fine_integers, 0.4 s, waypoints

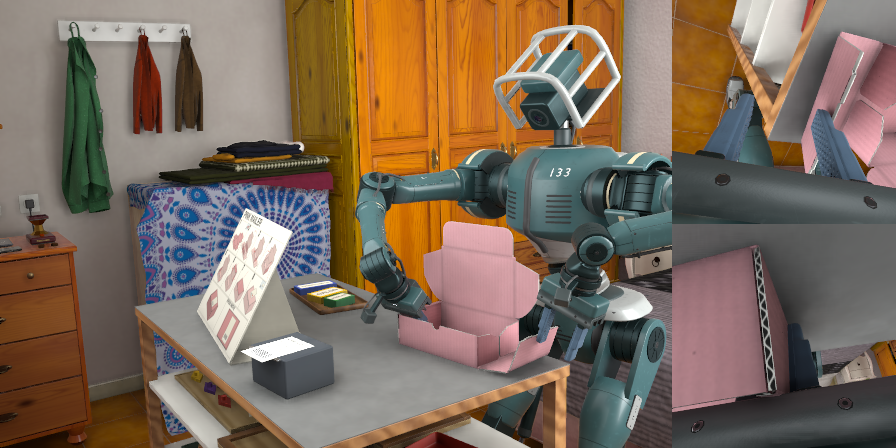R 398 -96 24, -63 -4 -78, 7 -100 0, 9. L 382 243 63, 2 -33 -94, 6 -94 33, 52. Base. Camera 1399 978 503, -58 -80 -16, -81 59 -5
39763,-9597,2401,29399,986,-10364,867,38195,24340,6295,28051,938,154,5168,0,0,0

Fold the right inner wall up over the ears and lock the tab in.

39749,-9533,1701,29400,994,-10365,0,38682,17800,7940,26245,877,223,5185,-4,18,4
